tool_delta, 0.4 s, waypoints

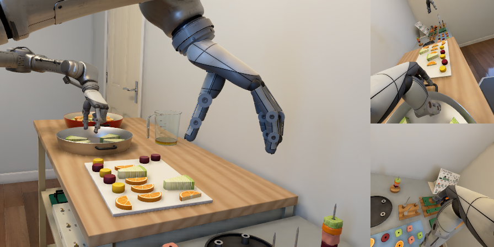R 77 113 505, 0 100 0, 96 0 -27, 104, tips 9 -10 133, 25 112 135, 7 113 135, -11 113 131. L -340 277 1245, -12 98 -14, -78 0 62, 32, tips 13 -17 133, 16 -83 135, 7 -47 78, -11 -44 70. Base. Camera 385, 1 19 98, 100 -7 0

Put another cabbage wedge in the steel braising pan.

R500500500500500500500 L530338505497488524501t500500501i500500500m500500502r500500501 B500500500
